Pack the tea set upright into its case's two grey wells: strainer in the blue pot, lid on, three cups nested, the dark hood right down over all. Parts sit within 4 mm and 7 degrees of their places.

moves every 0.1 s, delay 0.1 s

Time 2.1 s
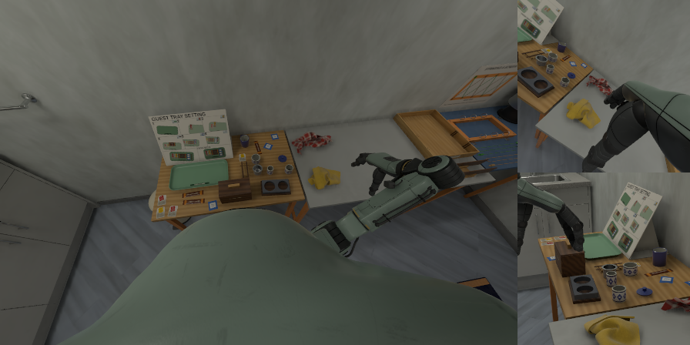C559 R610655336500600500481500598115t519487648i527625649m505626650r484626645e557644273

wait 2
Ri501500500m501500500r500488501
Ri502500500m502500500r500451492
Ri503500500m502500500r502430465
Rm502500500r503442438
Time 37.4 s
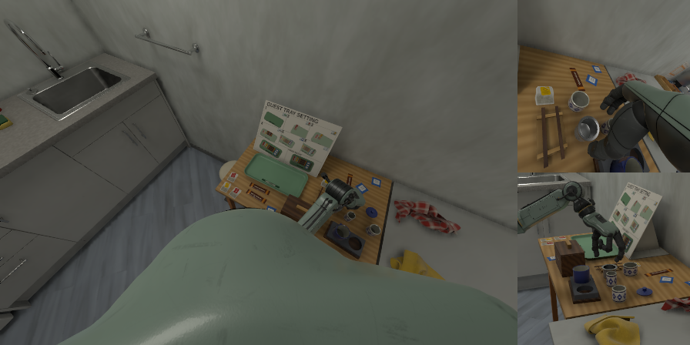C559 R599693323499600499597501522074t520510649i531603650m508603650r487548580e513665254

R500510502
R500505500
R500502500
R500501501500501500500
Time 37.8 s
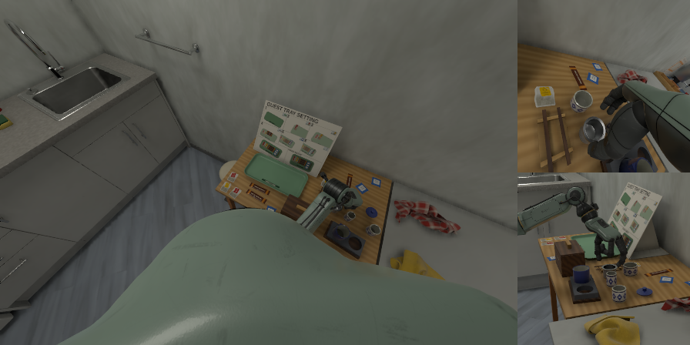C559 R600697325500600500598500520074t520510649i531603650m508603650r487548580e514664255

hold
R500500500
hold
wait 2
R499504500t500505500i500497500m500497500
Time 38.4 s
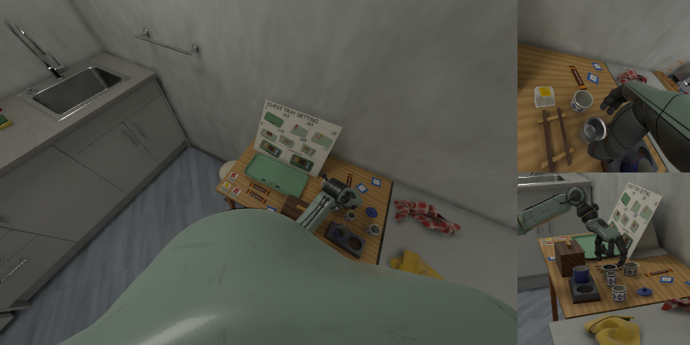C559 R600697325500600500598500519074t520510649i531603650m508603650r487548580e514664256

R497508499t500507500i500495500m500495500
R497511499m500495500
R499512499t500505500i500495500m500495500
R499511500t499504500i500495500m500495500
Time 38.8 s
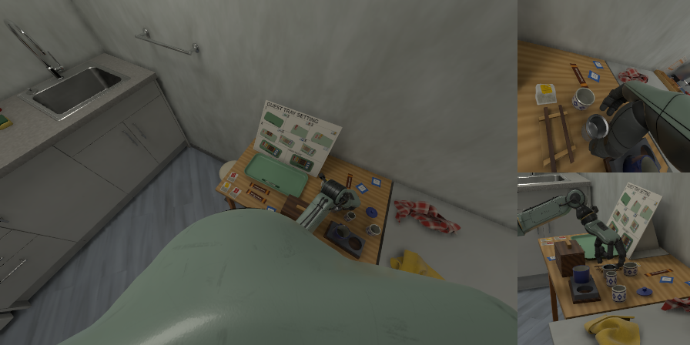C559 R599700324500600500598500519064t520515649i531599650m508598650r487548580e513665254

R500507500i500495500m500495500
R500504500t500503500i500495500m500495500
Rt500499500i500495500m500495500
Ri500494500m500500499
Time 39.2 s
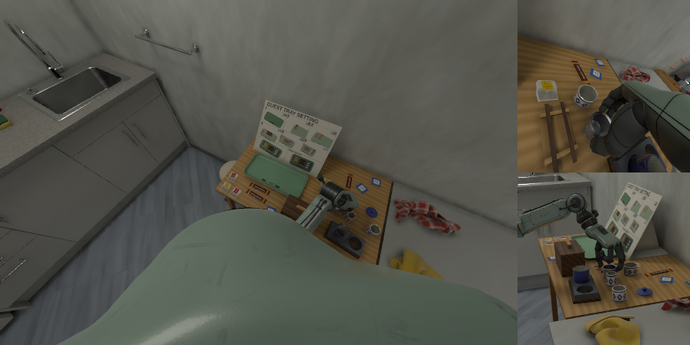C559 R599704324500600500598500519055t519518649i531593650m508593650r487548580e512665254

R500501500t500504500i500499500m500499500r500500499
Rm500499500r500501497
Rt501507500m500498500r500500496
Ri499498499m500497499
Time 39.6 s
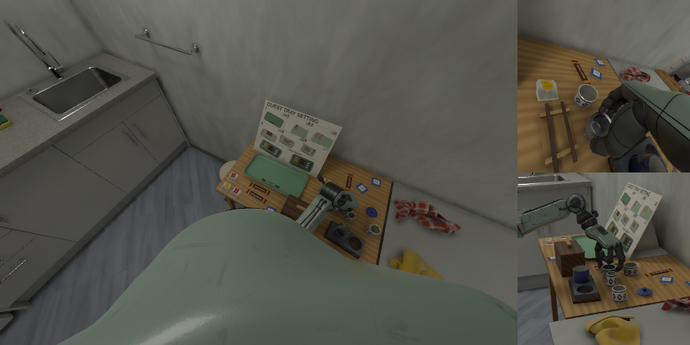C559 R599704324500600500598500519054t519518649i531591650m508592650r487548578e512665254

Rr500501497
Rt500504500
Ri500498500r500501498
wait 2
R500493498500498500500
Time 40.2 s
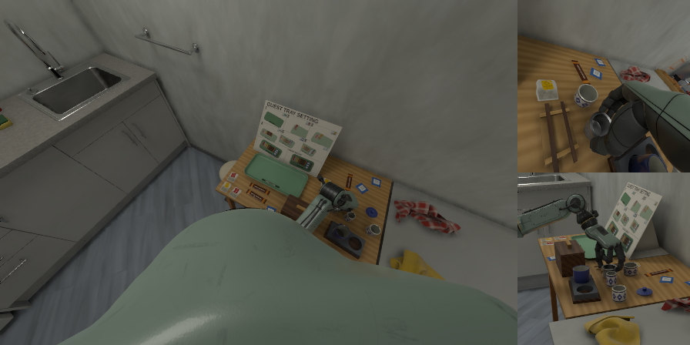C559 R599704324500600500598500519054t519518649i531591650m508591650r487550573e512665254

R499485496500497500500
R498475490500493500500
R498467483500489500500
R498462476500485500500
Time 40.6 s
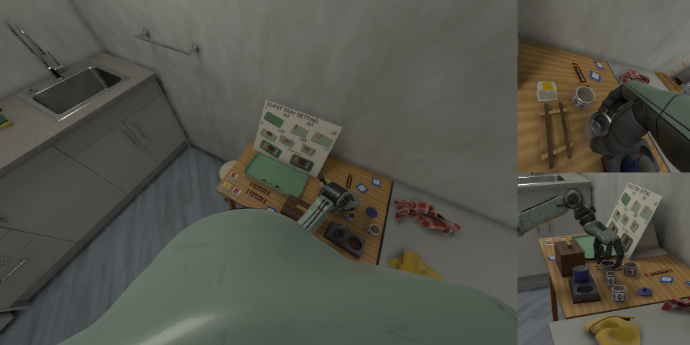C559 R599698322500600500597500525054t519518649i531591650m508591650r487550573e511665253

R497460470500482500500
R497465462500482500500
R496473456500483501500
R496488457499485501500
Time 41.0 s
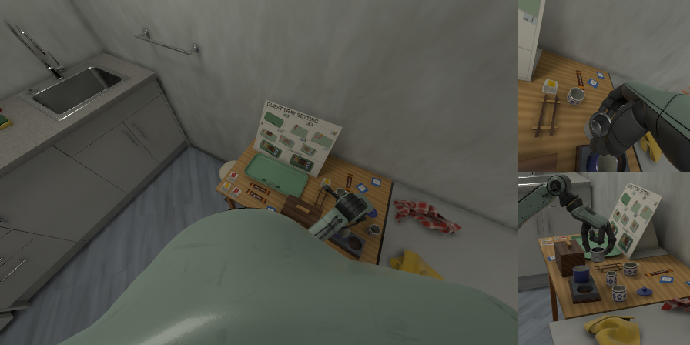C559 R598682309501600500588499548054t519518649i531591650m508591650r487550573e510666248

R496501463499486500500
R497510476500490501500
R499512488500495501500
R500509495
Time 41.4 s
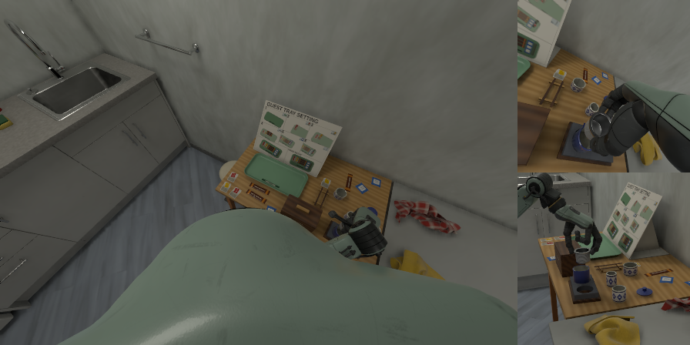C559 R596680294500600501576499565054t519518649i531591650m508591650r487550573e506666244

R500505498499500500500
hold
R500501499
hold
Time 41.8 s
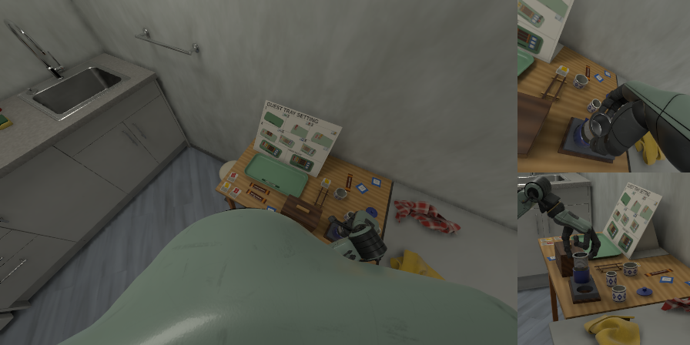C559 R596683292500600500575500566054t519518649i531591650m508591650r487550573e505666244

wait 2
R500501500499500501500
R500502500499500502500
R501504500499500502500
R501506500
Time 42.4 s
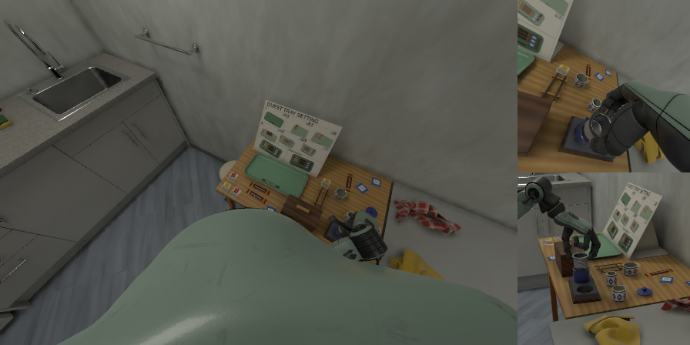C559 R596684292498600499575502566054t519518649i531591650m508591650r487550573e506666244

R500506500
R499507500
R499510500
R500513500
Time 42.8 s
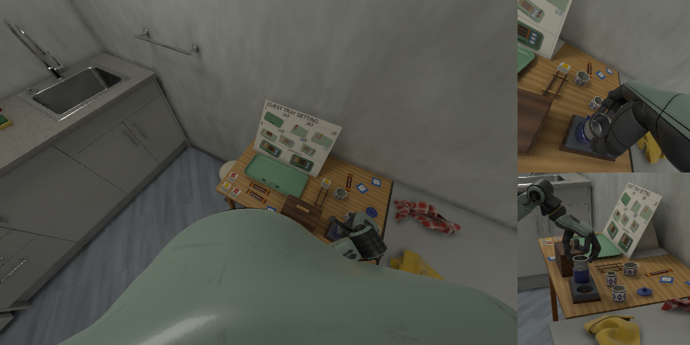C559 R596686292497600498575503566054t519518649i531591650m508591650r487550573e505666244

R500515500
R500516500
R500513500
R500508500
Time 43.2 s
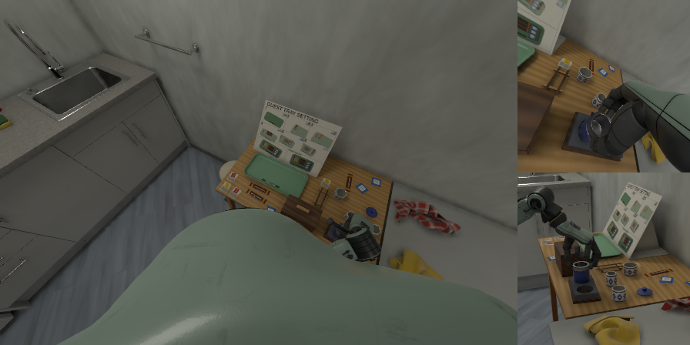C559 R596693292497600498575503566054t519518649i531591650m508591650r487550573e502666243

hold
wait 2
R500501500t500504499i500499500m500499500
R500502500t500501500
Rt500499500i500501500m500501500
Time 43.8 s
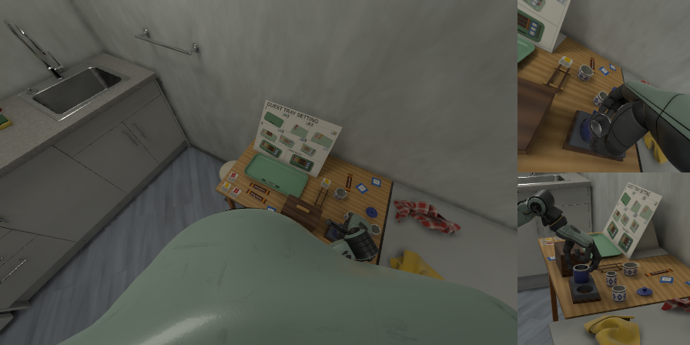C559 R596695292497600498575503566054t519518649i531591650m508591650r487550573e502666243

R500500500
R500496500t500499500i500501500m500501500
R500491500t500499500i500501500m500501500
R501484501t500497500i500503500m500503500
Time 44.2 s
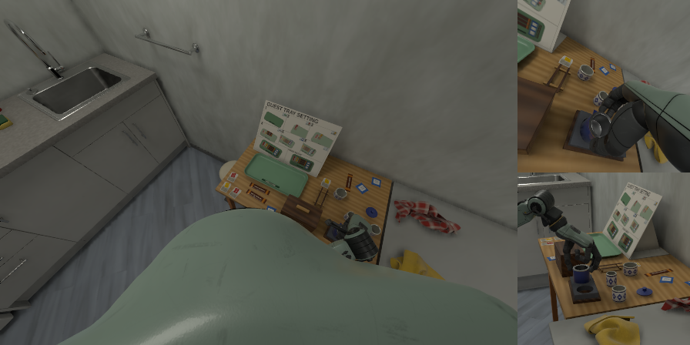C559 R596695292497600498575503566056t519517649i531592650m508593650r487550573e502666243

R505479502i500505500m500504500r500500502
R514479507500498500500t500499500r500499504
R524483513m500502500r500499505
R534490519501498500500r500499504
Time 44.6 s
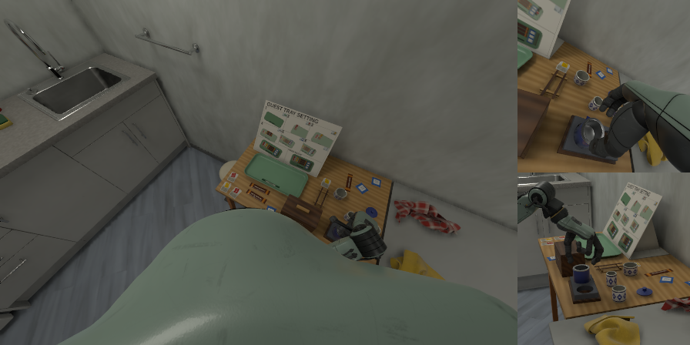C559 R599687293498600499575503567063t519515649i531597650m508596650r487549575e508666245

R540497522501498499500
R543502523
R543506523500499499500r500500501
R543509523
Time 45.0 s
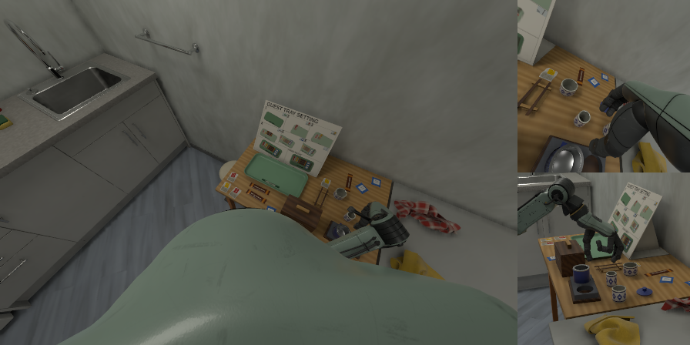C559 R615685303498600499573502568063t519515649i531597650m508597650r487548579e525663251

R543512523501499498500
R542515523501498498500
R539519521501498498500
R533522518501498498500
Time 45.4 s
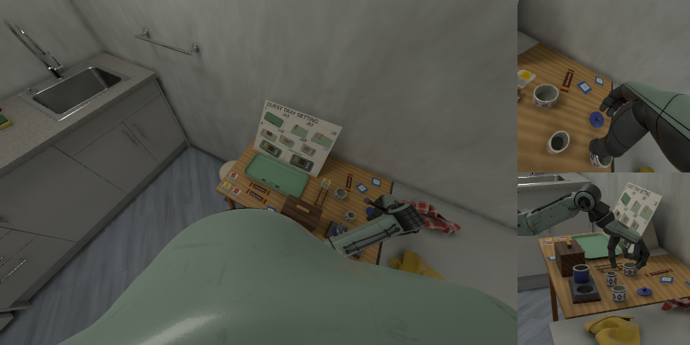C559 R634690313498600499571502570063t519515649i531597650m508597650r487548580e541657258

R526524514
R516520509501499498500
R507515504
R502510500
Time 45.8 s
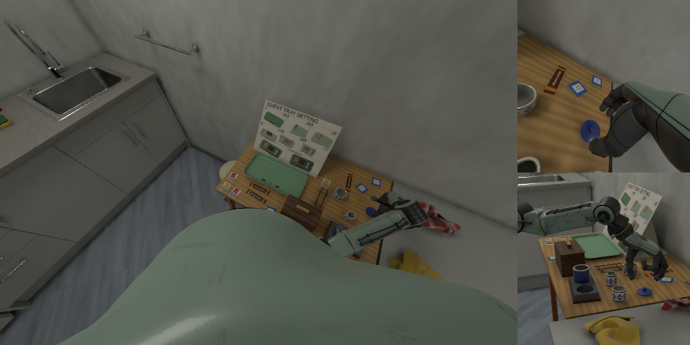C559 R646699319499600499569501572063t519515649i531597650m508597650r487548580e550651262

R500505500
R500502500
R500502500500500500500
hold
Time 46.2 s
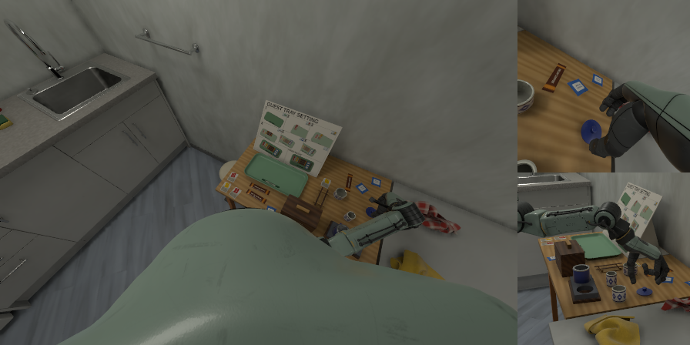C559 R647702320500600500569500572063t519515649i531597650m508597650r487548580e550651262

hold
hold
R498503499t500504500i500496500m500497500
R497508498t500507500i500493500m500493500
R498511498t500510500i500490500m500490500
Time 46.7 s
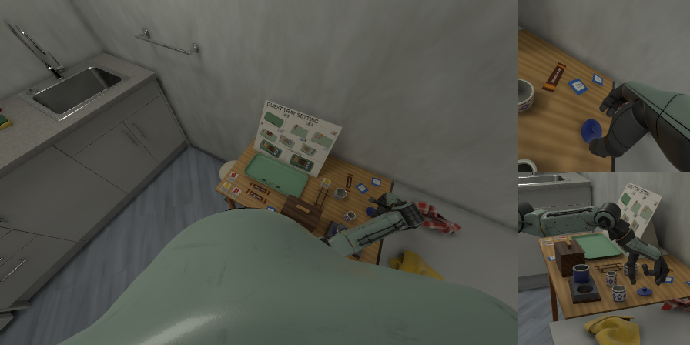C559 R646703320500600500569500572062t519516649i531597650m508597650r487548580e549652262

R499512498t500511500i500490500m500489500
R499510499t500511500i500489500m500489500
R500507500t500510500i500489500m500489500
R500504501t500509500i500495500m500495500
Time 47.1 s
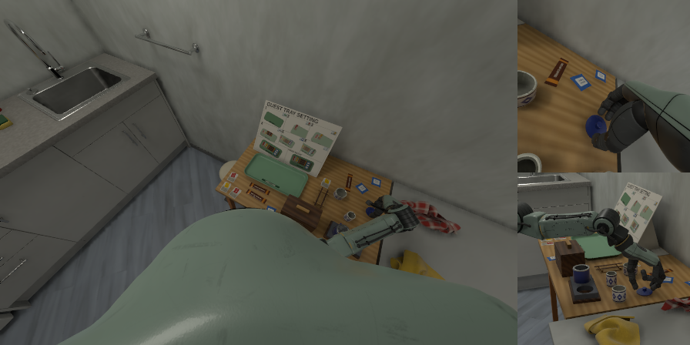C559 R646708319500600500569500572036t519528649i531584650m508583650r487548580e549652262

Rt500505500i499495500m500495500
Rt500501499i499498500m500499500
Rt500503498i499496499m500497499r500500498
Rt500501500i500499500m500499500r500501500
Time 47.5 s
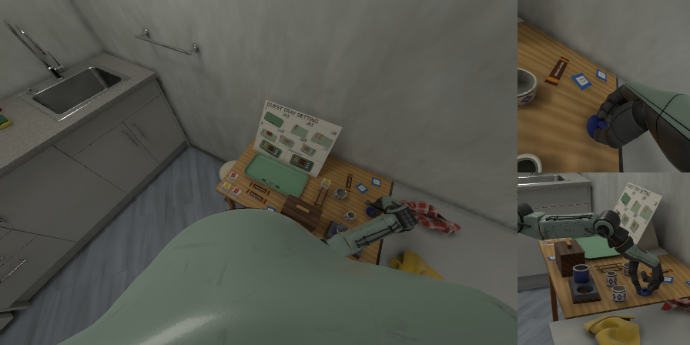C559 R646709319500600500569500572021t520536649i530576650m508576650r487548580e549652262

Rt500504500i500499500m500498500r500500499
Rt500498501m500500501r500500501
Rt500501500i500496500m500496500
R500501499t500504500i500495500m500495500
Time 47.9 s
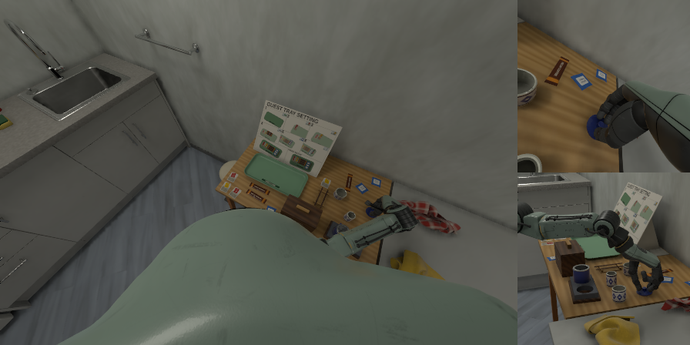C559 R646709319500600500569500572017t520538649i530575650m508574650r487549579e549652262

Ri500495500m500495500
R499500500t500504500i500495500m500495500
Rt500499500i500495500m500495500
Ri500500499m500495500
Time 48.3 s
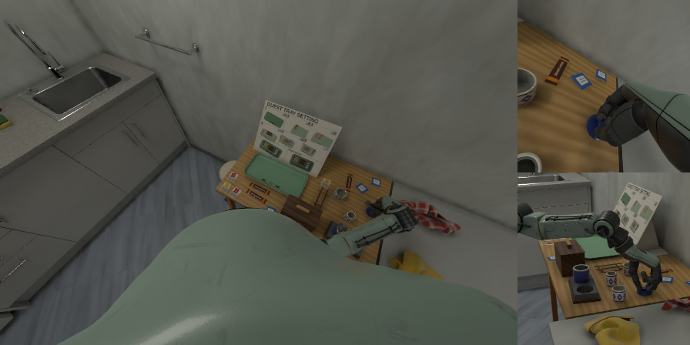C559 R646709319500600500569500572009t520541649i531570650m508569650r487548580e549652262

Rm500495500
Rt500506498i500498499m500500499r500500499
Rt501510498i500495500m500500499r500500496
Rt500508498i500496500
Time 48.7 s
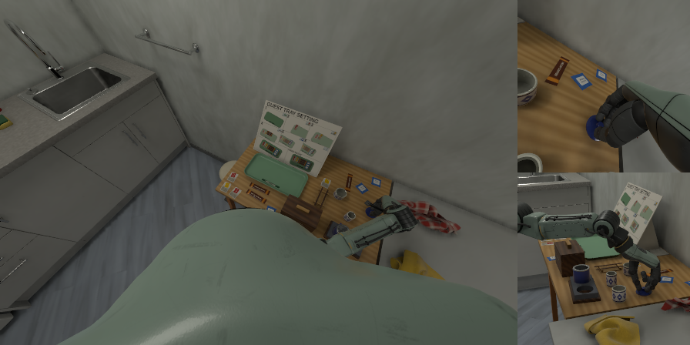C559 R646709319500600500569500572008t520539649i531569649m508565650r487548579e549652262

Rt500505499r500500496
Rr500500497
Rr500501497
R500500500t501505499
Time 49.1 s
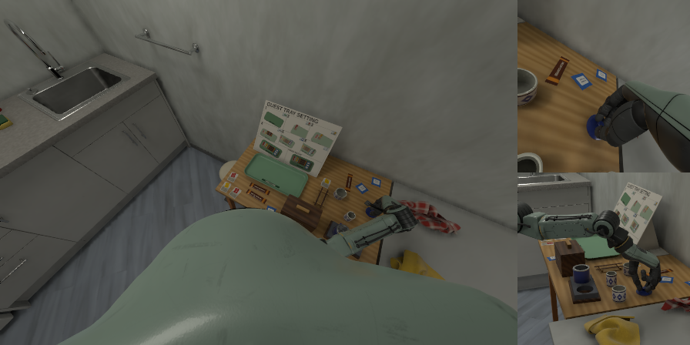C559 R646709319500600500569500572006t519541648i531567650m508566650r487549574e549652262

R499494499
R496487498
R489480494500499500500
R481475490500498500500
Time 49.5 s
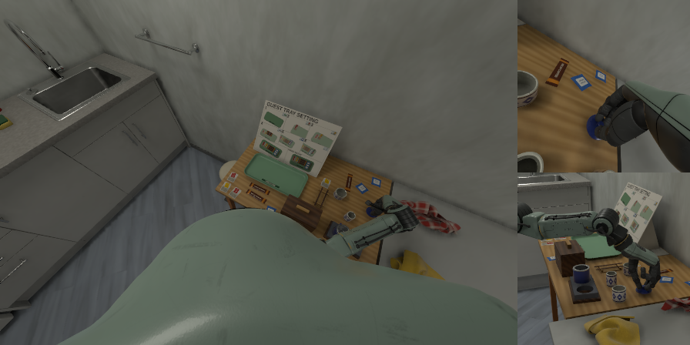C559 R645706318500600500569500572006t519541649i531567650m508566650r487550573e547653261

R472472485500497500500i499496499r500501499
R466471481500497501500t501506498
R462472479500497501500i499495498m500498499r500501498
R460474478499496501500
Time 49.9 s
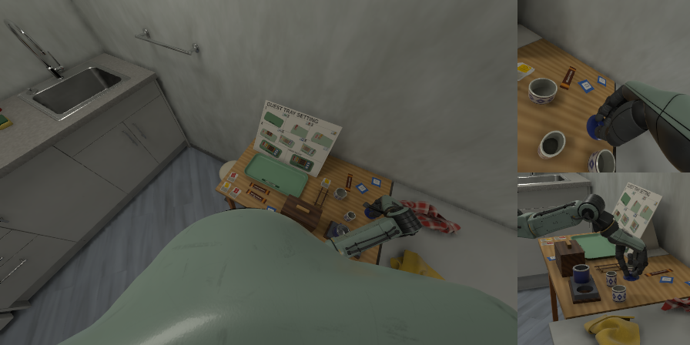C559 R634694312501600500567499574006t519542649i531567650m508566650r487550572e539658257

R459476478499496501500r500500498
R458478478500496501500
R457482477500496502500
R456488476499495502500
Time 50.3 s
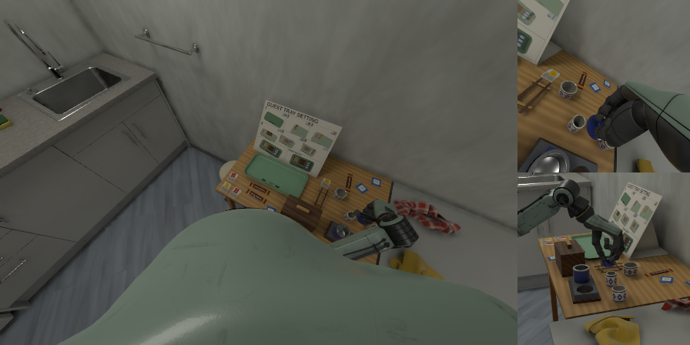C559 R616683303502600501563498578006t519542648i531567650m508566650r487551570e526663251

R460498479499495501500
R466507482499495501500
R478512489
R490513494
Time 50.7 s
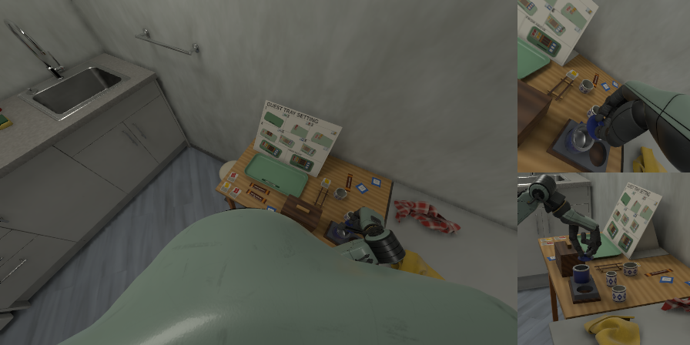C559 R599681293501600500557499582006t519542648i531567650m508566650r487551569e512665245

R497510498500499501500
R499506499500499501500
hold
R499501500
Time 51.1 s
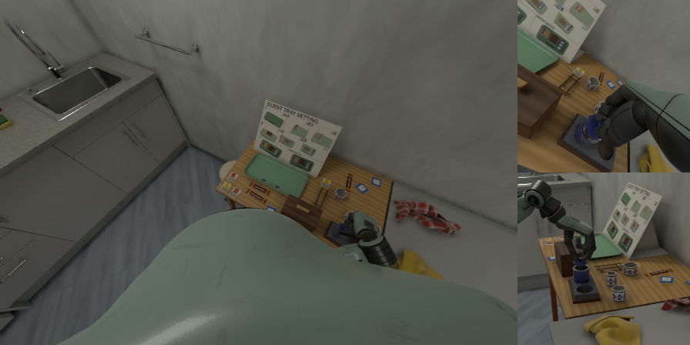C559 R596686292500600500556500583006t519542648i531567650m508566650r487551569e508666244

hold
Rt502506499
hold
hold
R500501500
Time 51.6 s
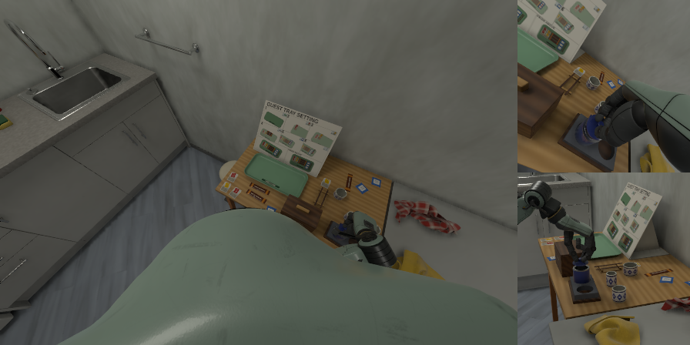C559 R596686292500600500556500583006t520541649i531567650m508566650r487551569e508666244

R499503500
R499504500
R500505501
R500505500
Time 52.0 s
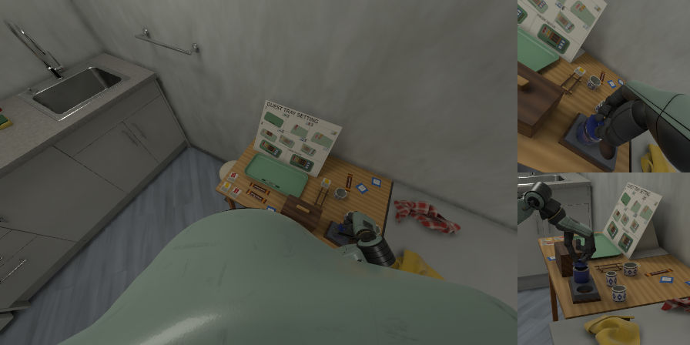C559 R595687292500600500556500583006t520542649i531567650m508566650r487551569e507666244

R500505500
R500505500
R500505500
hold
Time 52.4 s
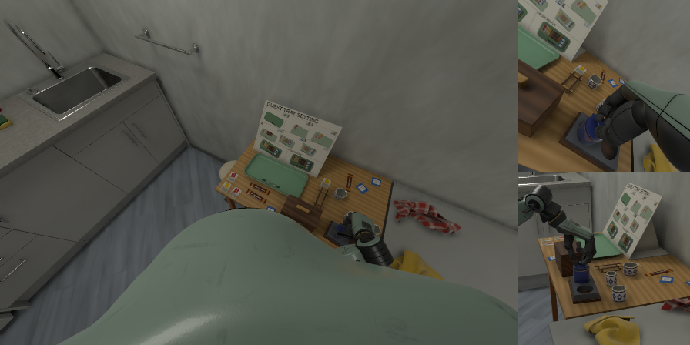C559 R596690292500600500556500583006t520542649i531567650m508566650r487551569e507666244

hold
hold
Rt501503499i499498499m500499500
R500499500t500501500i500499500m500499500
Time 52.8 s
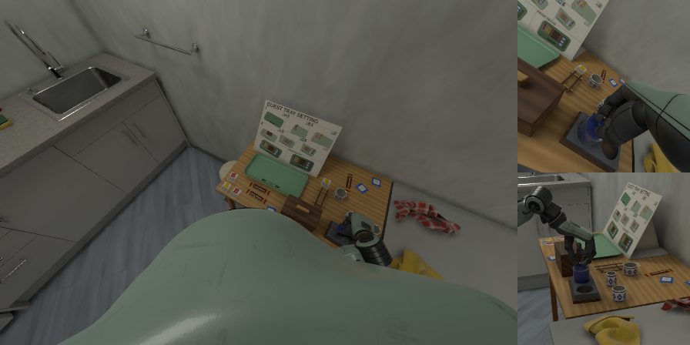C559 R596690292500600500556500583006t520541649i531567650m508566650r487551569e506666244

Rt500499500i500501500m500501500
Rt500499500
Rt500499500i500501500m500502500
R500499500t500499500i500501500m500502500
